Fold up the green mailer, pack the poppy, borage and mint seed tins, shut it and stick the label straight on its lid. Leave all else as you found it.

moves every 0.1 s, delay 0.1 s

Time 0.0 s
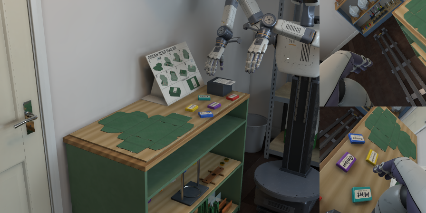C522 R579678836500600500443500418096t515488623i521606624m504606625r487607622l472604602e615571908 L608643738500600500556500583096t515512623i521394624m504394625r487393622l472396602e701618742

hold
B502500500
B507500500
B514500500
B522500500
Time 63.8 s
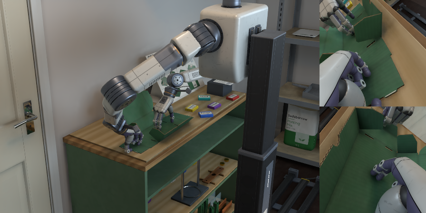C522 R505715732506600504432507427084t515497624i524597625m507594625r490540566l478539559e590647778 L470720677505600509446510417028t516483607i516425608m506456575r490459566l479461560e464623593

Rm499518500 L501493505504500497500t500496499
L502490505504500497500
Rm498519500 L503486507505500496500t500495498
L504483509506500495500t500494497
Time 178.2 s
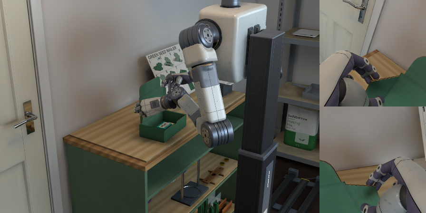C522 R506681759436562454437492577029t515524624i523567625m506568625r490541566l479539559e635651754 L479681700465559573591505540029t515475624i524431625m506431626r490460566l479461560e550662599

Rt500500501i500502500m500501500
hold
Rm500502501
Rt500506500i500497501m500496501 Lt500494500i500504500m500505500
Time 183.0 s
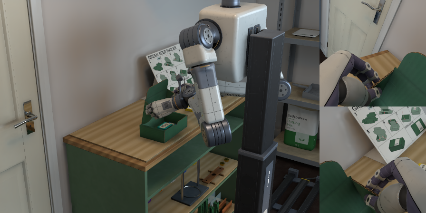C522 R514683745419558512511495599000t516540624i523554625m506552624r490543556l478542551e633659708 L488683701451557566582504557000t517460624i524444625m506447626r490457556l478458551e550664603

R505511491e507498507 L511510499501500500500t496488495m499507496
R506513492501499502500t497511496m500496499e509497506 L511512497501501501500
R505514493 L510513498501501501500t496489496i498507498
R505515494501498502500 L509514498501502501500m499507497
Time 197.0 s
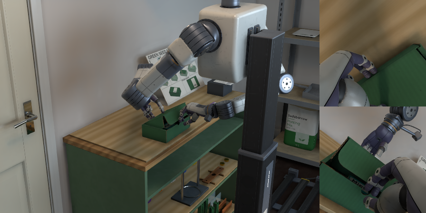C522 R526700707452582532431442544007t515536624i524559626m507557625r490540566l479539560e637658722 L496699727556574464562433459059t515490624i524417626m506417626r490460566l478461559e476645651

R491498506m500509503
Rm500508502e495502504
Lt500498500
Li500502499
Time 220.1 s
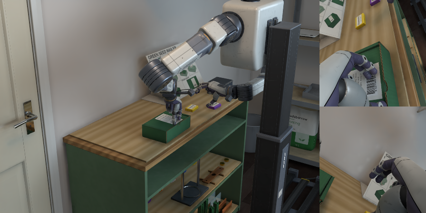C522 R551684741443573539441431542068t515505625i524588625m506588625r490540566l479539560e643664780 L517699712499600495474495403061t515488625i523412626m507412627r490460566l479461559e495616619

L480459488i500502500m500501499
L471466476i500508501m500509500
L464478466i500507501m500510500
L460485460
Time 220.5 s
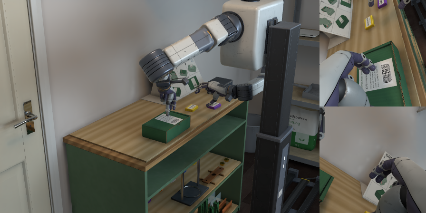C522 R552684741443573538441431542068t515505625i524588625m506588625r490540566l479539560e643664780 L506684704499600495474494404070t515495624i523410625m507410626r490460566l479461559e498601609

L459487460
L460488460
L465489464
L479493479
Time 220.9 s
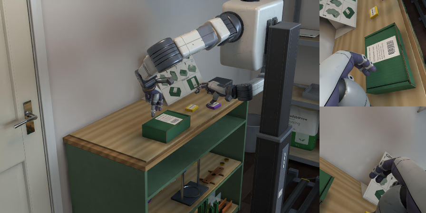C522 R551684741443573538441431542068t515505625i524588625m506588625r490540566l479539560e643664780 L492679690499600495475495403068t515495624i523412626m507412625r490460566l479461559e504592602

hold
hold
hold
hold
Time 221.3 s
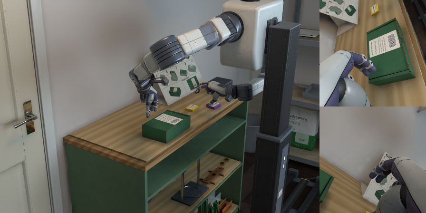C522 R551684742443573538441431542068t515505625i524588625m506588625r490540566l479539560e643664780 L489678686499600495474494404068t515495624i523412626m507412625r490460566l479461559e506589600

R500500500
hold
hold
L500500500
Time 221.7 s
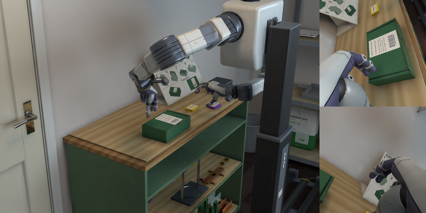C522 R551684741443573538441431542068t515505625i524588625m506588625r490540566l479539560e643664780 L489678686499600495474494404068t515495624i523412626m507412625r490460566l479461559e506589600

hold
hold
hold
hold
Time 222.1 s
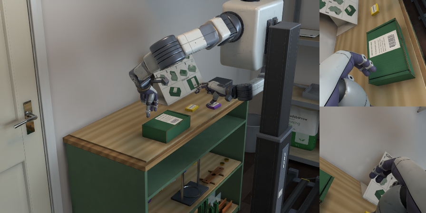C522 R551684742443573538441431542068t515505625i524588625m506588625r490540566l479539560e643664780 L489678686499600495474494404068t515495624i523412626m507412625r490460566l479461559e506589600

hold
hold
hold
hold
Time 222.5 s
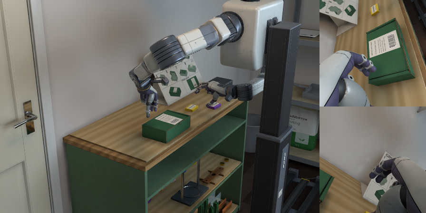C522 R551684741443573538441431542068t515505625i524588625m506588625r490540566l479539560e643664780 L489678686499600495474494404068t515495624i523412626m507412625r490460566l479461559e506589600

done
